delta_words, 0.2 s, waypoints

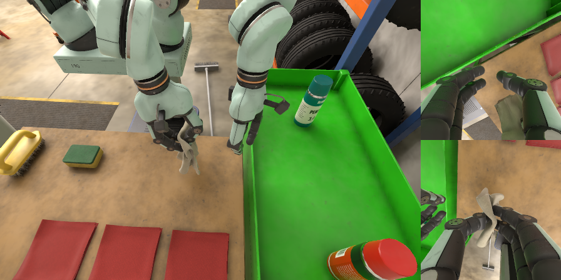R -77 408 306, 17 99 1, -98 17 -5, 0, tips 0 -9 177, 15 8 178, -15 8 178. L 76 432 316, -1 99 -14, -47 -13 -87, 23, tips 0 23 177, 15 -22 178, -15 -22 178. Camera 1345, -2 80 60, 100 2 0

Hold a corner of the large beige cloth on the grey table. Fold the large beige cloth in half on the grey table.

Rt500529483i500479489m500477488 Lt500500500i500500500m500500500
